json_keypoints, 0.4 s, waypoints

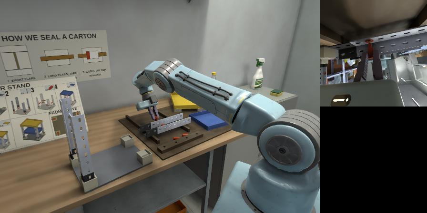R 596 -235 70, -58 23 -78, -37 -93 1, 12. Base. Camera 90 480 480, 52 -77 -38, -83 -56 -1
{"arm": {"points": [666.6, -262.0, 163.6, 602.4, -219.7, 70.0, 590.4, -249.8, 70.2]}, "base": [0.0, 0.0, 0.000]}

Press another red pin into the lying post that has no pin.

{"arm": {"points": [667.7, -261.6, 153.1, 601.2, -225.2, 59.5, 593.6, -244.4, 59.7]}, "base": [-0.1, -0.1, 0.000]}
